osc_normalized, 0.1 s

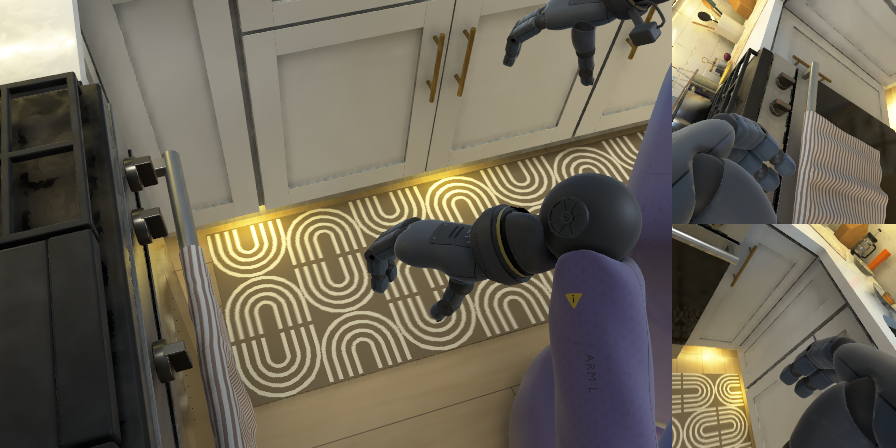R 462 -26 924, 0 0 -100, 100 0 0, 83, tips 17 -11 104, 26 92 107, 7 92 107. L 478 386 945, 11 27 -96, -99 9 -8, 45, tips 17 -10 106, 26 -71 107, 7 -71 107. Camera 397 704 1500, 27 -52 -81, -88 -47 0

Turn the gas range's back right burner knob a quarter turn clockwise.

[0.000, 0.000, 0.000, 0.000, 0.000, 0.000, -1.00, 0.000, 0.000, 0.000, 0.000, 0.000, 0.000, 0.000, 0.000, 0.000, 0.120, -0.036, -0.050, 0.101, -0.041, -0.043, 0.13, -0.006, 0.047, 0.006, 0.000, -0.016, 0.006, 0.000, 0.000, 0.000]
